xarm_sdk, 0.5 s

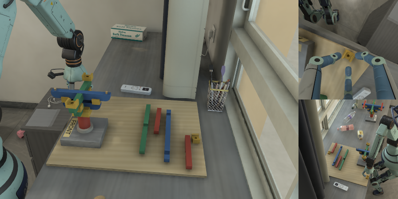R 249 295 861, 0 0 -100, 43 90 0, 41, tips 0 -28 147, 25 14 147, -25 15 147. Base. Camera 253 -696 1466, 25 80 -54, 96 -28 3
arm.set_servo_cartesian([249.3, 295.2, 860.6, 179.7, 0.1, 154.3])
arm.set_gripper_position(246)
arm.move_thumb(0.0, -28.4, 146.7)
arm.move_index(24.7, 14.5, 147.1)
arm.move_middle(-24.6, 14.6, 146.6)
base.move(0.0, 0.0, 0.0)

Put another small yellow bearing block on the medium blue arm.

arm.set_servo_cartesian([251.2, 294.9, 853.3, 179.6, 0.1, 154.3])
arm.set_gripper_position(247)
arm.move_thumb(0.0, -28.5, 146.7)
arm.move_index(24.8, 14.6, 147.1)
arm.move_middle(-24.7, 14.7, 146.6)
